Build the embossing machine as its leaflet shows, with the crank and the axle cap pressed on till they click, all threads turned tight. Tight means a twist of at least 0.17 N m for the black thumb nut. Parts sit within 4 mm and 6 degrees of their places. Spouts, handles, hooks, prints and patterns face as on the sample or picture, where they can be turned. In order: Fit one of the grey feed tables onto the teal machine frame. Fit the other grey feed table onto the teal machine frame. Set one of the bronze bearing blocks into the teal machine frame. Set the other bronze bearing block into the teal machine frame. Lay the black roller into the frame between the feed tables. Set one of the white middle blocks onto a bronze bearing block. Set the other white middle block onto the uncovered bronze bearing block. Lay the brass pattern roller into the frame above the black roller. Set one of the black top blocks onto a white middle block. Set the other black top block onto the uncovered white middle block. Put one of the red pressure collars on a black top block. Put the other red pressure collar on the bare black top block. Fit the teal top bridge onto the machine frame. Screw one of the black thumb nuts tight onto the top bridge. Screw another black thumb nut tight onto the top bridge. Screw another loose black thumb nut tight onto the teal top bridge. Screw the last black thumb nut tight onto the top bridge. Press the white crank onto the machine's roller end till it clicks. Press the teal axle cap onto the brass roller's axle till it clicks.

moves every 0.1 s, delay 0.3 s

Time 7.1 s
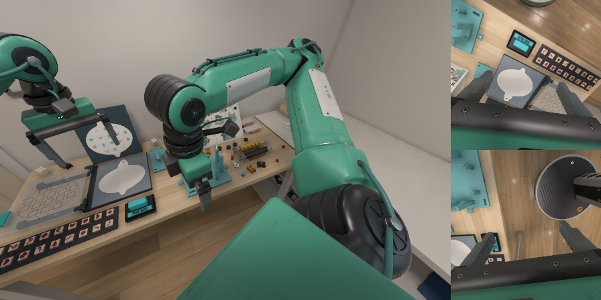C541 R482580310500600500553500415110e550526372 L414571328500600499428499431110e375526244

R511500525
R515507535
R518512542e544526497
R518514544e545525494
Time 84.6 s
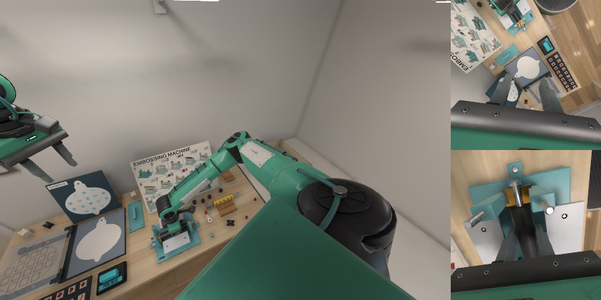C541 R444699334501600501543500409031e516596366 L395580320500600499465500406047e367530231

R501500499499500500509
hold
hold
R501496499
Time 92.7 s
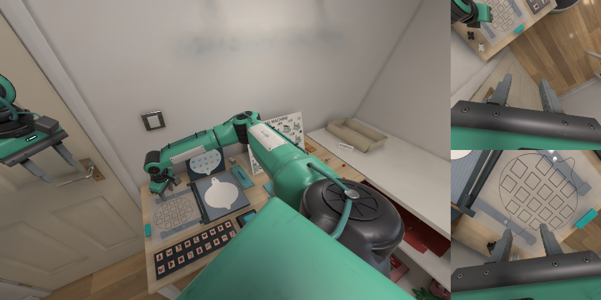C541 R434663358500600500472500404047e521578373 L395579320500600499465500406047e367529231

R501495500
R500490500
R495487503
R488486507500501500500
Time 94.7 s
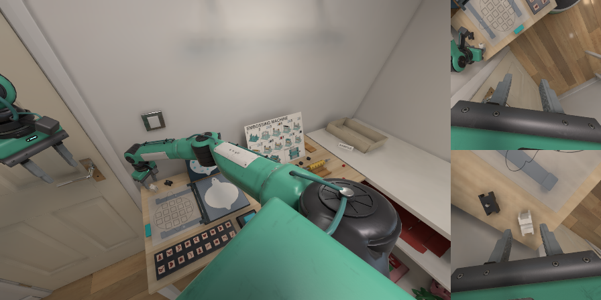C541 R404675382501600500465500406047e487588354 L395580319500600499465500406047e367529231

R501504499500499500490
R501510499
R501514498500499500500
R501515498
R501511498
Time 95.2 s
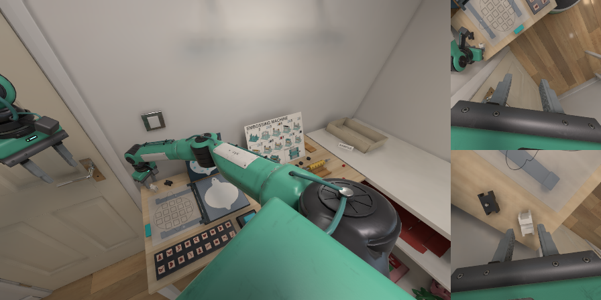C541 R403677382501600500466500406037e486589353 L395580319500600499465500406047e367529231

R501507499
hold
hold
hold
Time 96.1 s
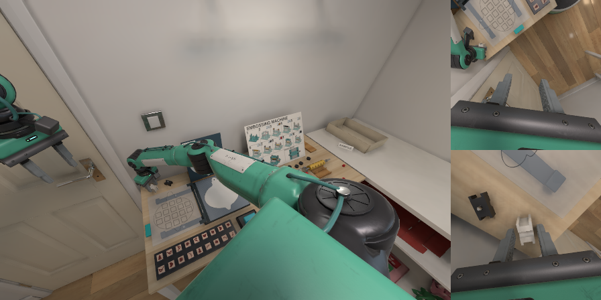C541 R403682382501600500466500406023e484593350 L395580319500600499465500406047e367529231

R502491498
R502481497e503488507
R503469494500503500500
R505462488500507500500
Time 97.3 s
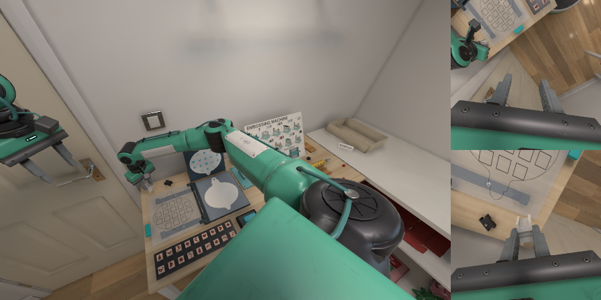C541 R409659364500600500436500423023e499579365 L395580320500600499465500406047e367530231

R512489467500518500500
R510491470500516500500
R508495475499513500500
R506501482499510500500
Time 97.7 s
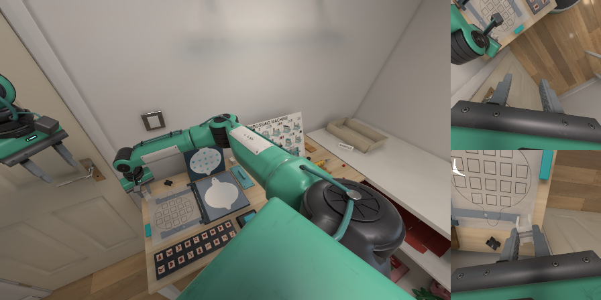C541 R414655350500600500418500442023e502577367 L395580320500600499465500406047e367529231

R505506488500507500500
R503507493
R501506496500501500500
R501504499
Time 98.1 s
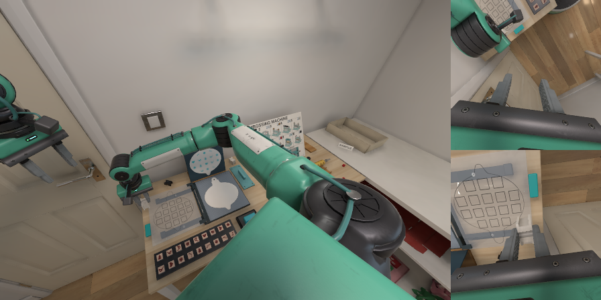C541 R416655342500600500410500456023e503578367 L395580320500600499465500406047e367529231

hold
hold
hold
B499498500
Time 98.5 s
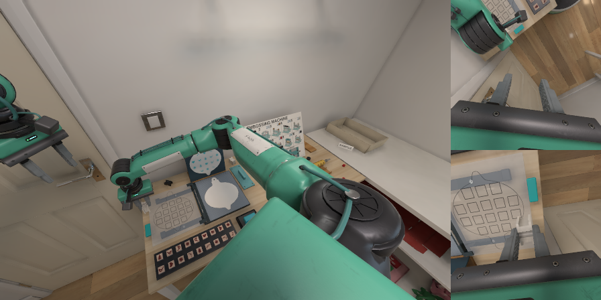C541 R417657341500600500410500456023e503579366 L395580320500600499465500406047e367529231

B498494500
B496487500
B494479500
B491472500
B488465500
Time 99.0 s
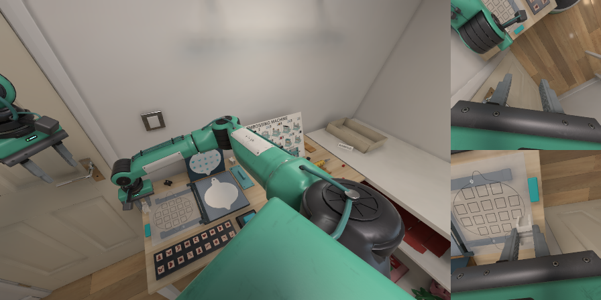C541 R417657341500600500410501456023e505579367 L395580320501600500465500406047e368529232

B486459500
B485453500
B484449500
B482443500
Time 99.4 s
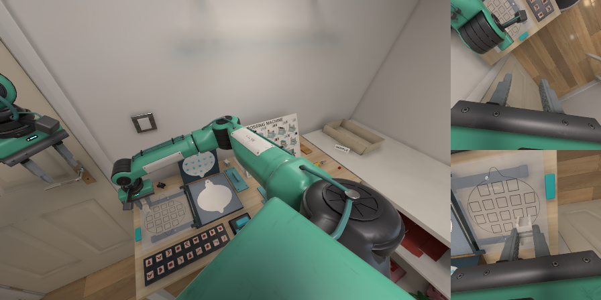C541 R417657341500600500410500456023e506579368 L396580320501600499465500406047e370529232

B480440500
B479436500
B478433500
B478432500
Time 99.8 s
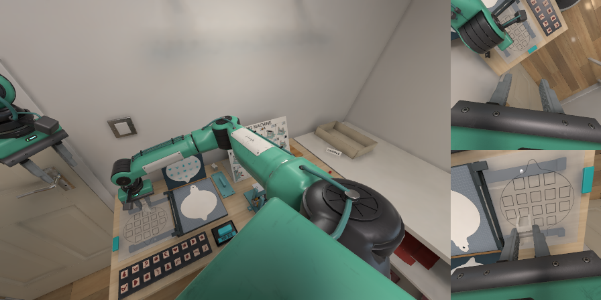C541 R417657341500600500410500456023e507579368 L395580320501600500465500406047e370529233

R501499500 B477431500
B477429500
B477430500
B477431499
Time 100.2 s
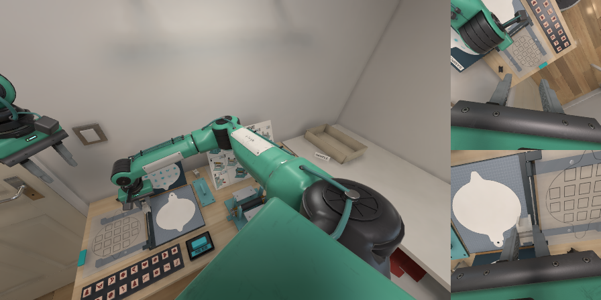C541 R417657341500600500410500456023e503579367 L395580320500600499465500406047e367529231

B478433499
B479435500
R500499499 B480440500
B481442500
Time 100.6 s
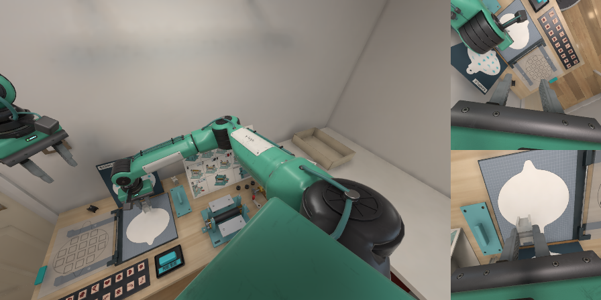C541 R416657341500600500410500456023e503579366 L395580320500600499465500406047e366529231

B483447500
B485452500
B486458500
B488464500
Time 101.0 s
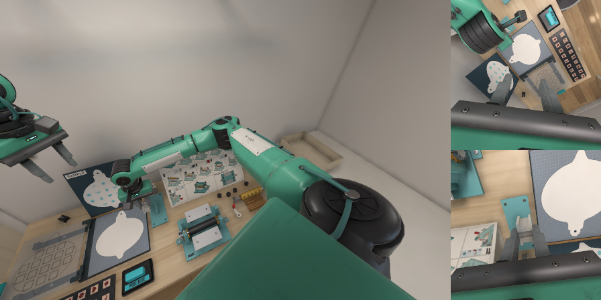C541 R416657341500600500410500456023e505579367 L395580320500600499465499406047e369529232

B490470500
B493477500
B495485500
B497492500
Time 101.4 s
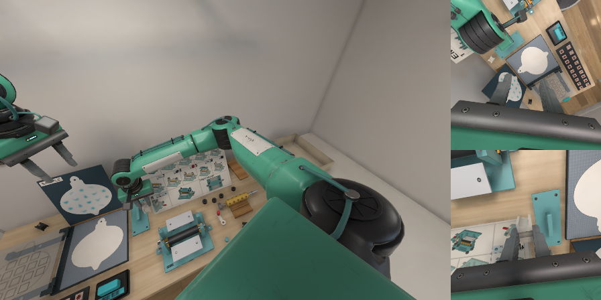C541 R416657341500600500410500456023e502579366 L395580320500600499465499406047e366529231

hold
hold
hold
hold
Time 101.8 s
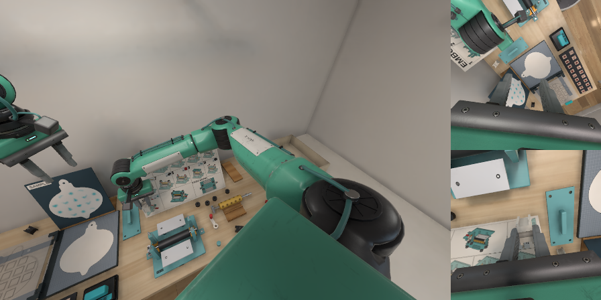C541 R416657341500600500410500456023e502579366 L395580319500600499465499406047e366529230

hold
R502493499
R502486497
R505479490
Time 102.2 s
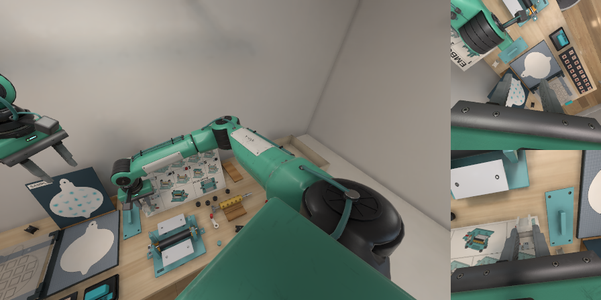C541 R416657341500600500410500456023e503579366 L395580320500600499465500406047e367529231

R510476481
R517476468500501500500
R522478458e501491502
R525482453500501499500e497492500
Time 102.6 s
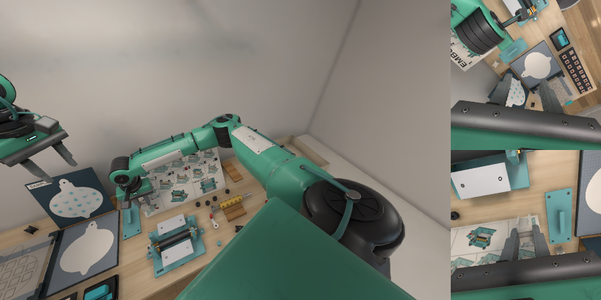C541 R418650337500600500410500456023e504576368 L395580320500600499465500406047e367529231

R524487453e496497499
R521495458499501499500e494503497
R518502465e495506497
R512510476
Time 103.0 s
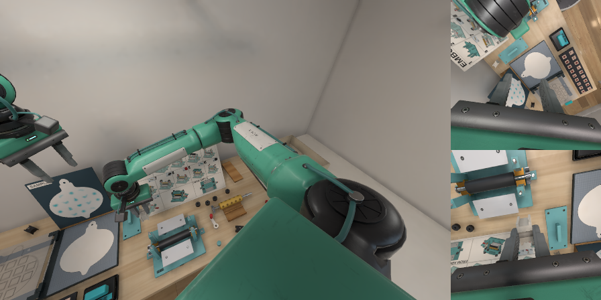C541 R427642319500600501409501458023e504573368 L395580320500600499465500406047e366529231

R507515487
R503513494
R501508498
hold
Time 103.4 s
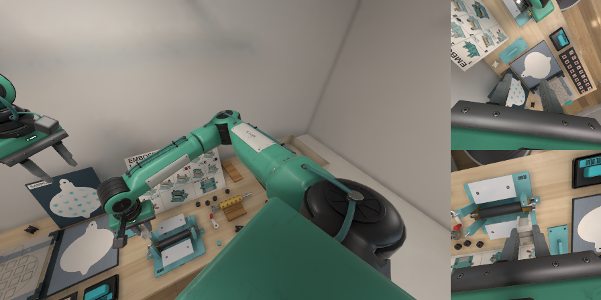C541 R432645309501600500409501458023e502576367 L395580320500600499465500406047e366530231

hold
hold
R501504499
R501509499
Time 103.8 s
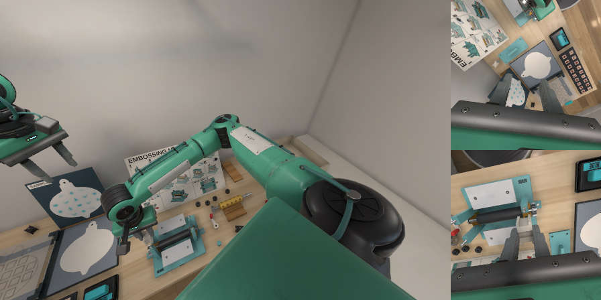C541 R433648308501600500409501458023e502578367 L395580320500600499465500406047e367529231

R501511499
R500510499
R500509499
R501507499
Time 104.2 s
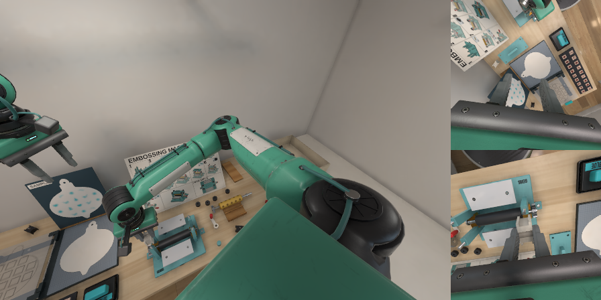C541 R433652308501600500409501458023e502579366 L395580320500600499465500406047e367529231

R501506499
R501504499
R501503499
hold
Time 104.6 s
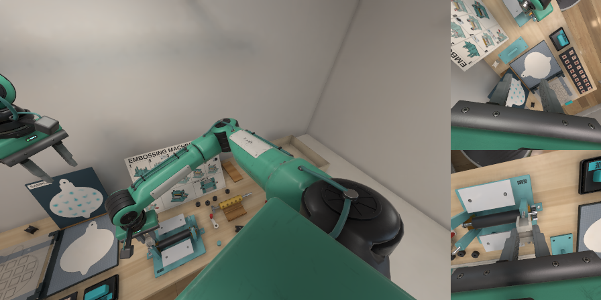C541 R433655308501600500409501458023e502582366 L395580320500600499465500406047e367529231

hold
hold
R501504499
R501510499
R501519499e499509497
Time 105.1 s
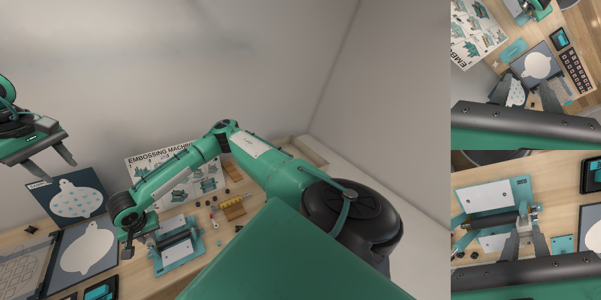C541 R433656308501600500409501458023e502582365 L395580320500600499465500406047e367529231

R501526499e499512496
R501526499e498513495
R501521499
R501513499
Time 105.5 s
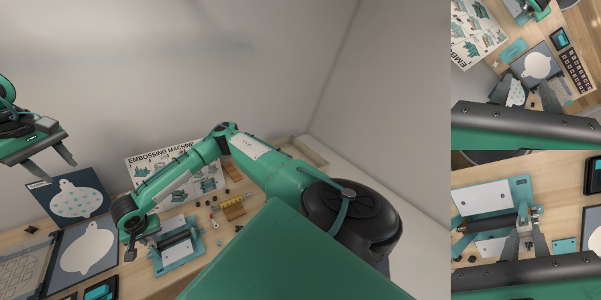C541 R433665308501600500409501458023e502586364 L395580320500600499465500406047e367529231

R501507499
hold
hold
R500500499
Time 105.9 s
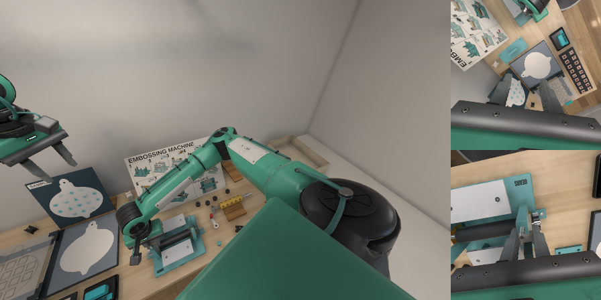C541 R433670308501600500409501458023e502589363 L395580320500600499465500406047e367529231

hold
R501500499500500500512
L501498499500498500500
L501496499500495499500
L501493499500491499500
